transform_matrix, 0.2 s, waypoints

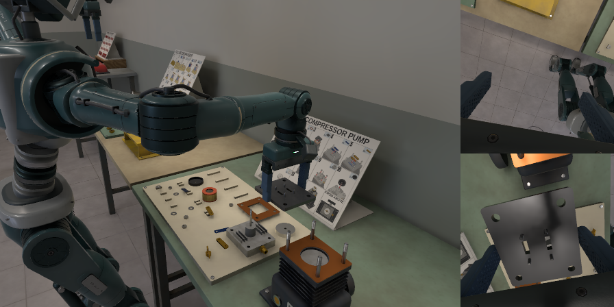R 411 -503 219, -1 1 -100, -100 10 1, 96. L 283 395 511, 0 0 -100, 0 -100 0, 110. Base. Camera -95 -960 605, 55 73 -40, 80 -60 0
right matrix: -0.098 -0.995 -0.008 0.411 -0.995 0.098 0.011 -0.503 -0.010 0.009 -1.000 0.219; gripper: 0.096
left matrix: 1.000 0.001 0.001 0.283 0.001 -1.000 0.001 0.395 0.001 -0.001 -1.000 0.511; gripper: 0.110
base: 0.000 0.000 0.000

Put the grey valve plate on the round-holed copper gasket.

right matrix: -0.094 -0.996 -0.007 0.393 -0.996 0.094 -0.005 -0.552 0.006 0.006 -1.000 0.235; gripper: 0.086
left matrix: 1.000 0.001 0.002 0.283 0.001 -1.000 0.000 0.395 0.002 0.000 -1.000 0.512
base: 0.000 0.000 0.001
